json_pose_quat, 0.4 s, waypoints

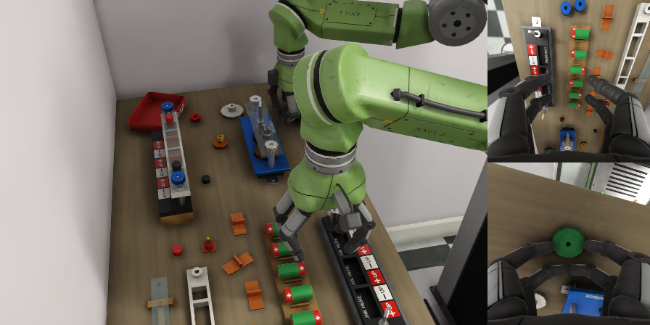R 340 -324 4, -1 0 -100, -24 97 0, 41, tips 18 -28 131, 18 29 131, -18 9 125, -18 -9 125. L 421 166 150, -1 0 -100, 100 1 -1, 56, tips 18 36 147, 18 -36 147, -18 -36 147, -18 36 147. Base. Camera 587 585 683, -11 -74 -66, -98 17 -3
{"right": {"position": [0.340, -0.324, 0.004], "rotation": [0.005, 0.123, -0.992, 0.000], "gripper": 0.041, "thumb": [0.018, -0.028, 0.131], "index": [0.018, 0.029, 0.131], "middle": [-0.018, 0.009, 0.125], "ring": [-0.018, -0.009, 0.125]}, "left": {"position": [0.421, 0.166, 0.150], "rotation": [0.001, -0.705, -0.709, 0.003], "gripper": 0.056, "thumb": [0.018, 0.036, 0.147], "index": [0.018, -0.036, 0.147], "middle": [-0.018, -0.036, 0.147], "ring": [-0.018, 0.036, 0.147]}, "base": [0.000, 0.000, 0.000]}

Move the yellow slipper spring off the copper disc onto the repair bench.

{"right": {"position": [0.339, -0.323, 0.007], "rotation": [0.001, 0.128, -0.992, 0.001], "gripper": 0.049, "thumb": [0.019, -0.031, 0.131], "index": [0.018, 0.033, 0.132], "middle": [-0.018, 0.028, 0.130], "ring": [-0.018, -0.027, 0.130]}}
